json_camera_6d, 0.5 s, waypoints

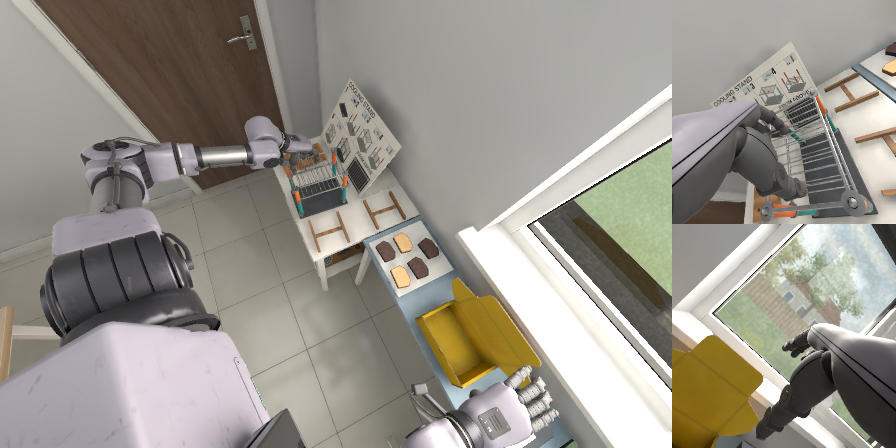R 339 330 500, 65 18 74, 66 -62 -43, 96, tips 15 -12 123, 26 105 124, 5 106 125, -16 106 122, -40 102 103. L -110 -210 870, 1 42 91, -80 54 -25, 48, tips 15 -3 125, 24 -90 126, 5 -44 73, -11 -40 65, -27 -38 59. Base. Head 55 65. Camera 1722, 0 -43 -90
{"right": {"position": [0.339, 0.330, 0.500], "rotation": [-0.381, -0.766, 0.517, 0.659, -0.617, -0.429], "gripper": 0.096, "thumb": [0.015, -0.012, 0.123], "index": [0.026, 0.105, 0.124], "middle": [0.005, 0.106, 0.125], "ring": [-0.016, 0.106, 0.122], "little": [-0.040, 0.102, 0.103]}, "left": {"position": [-0.110, -0.210, 0.870], "rotation": [0.594, 0.726, -0.346, -0.804, 0.541, -0.247], "gripper": 0.048, "thumb": [0.015, -0.003, 0.125], "index": [0.024, -0.090, 0.126], "middle": [0.005, -0.044, 0.073], "ring": [-0.011, -0.040, 0.065], "little": [-0.027, -0.038, 0.059]}, "base": [0.000, 0.000, 0.000], "head": [0.966, 1.127]}

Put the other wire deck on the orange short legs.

{"right": {"position": [0.339, 0.330, 0.500], "rotation": [-0.381, -0.767, 0.517, 0.659, -0.617, -0.429], "gripper": 0.096, "thumb": [0.015, -0.012, 0.123], "index": [0.026, 0.105, 0.124], "middle": [0.005, 0.106, 0.125], "ring": [-0.016, 0.106, 0.122], "little": [-0.040, 0.102, 0.103]}, "left": {"position": [-0.123, -0.237, 0.873], "rotation": [0.594, 0.726, -0.345, -0.804, 0.541, -0.246], "gripper": 0.066, "thumb": [0.015, 0.009, 0.123], "index": [0.026, -0.102, 0.125], "middle": [0.005, -0.044, 0.074], "ring": [-0.011, -0.040, 0.066], "little": [-0.027, -0.038, 0.060]}, "base": [0.000, 0.000, 0.000], "head": [0.963, 1.127]}
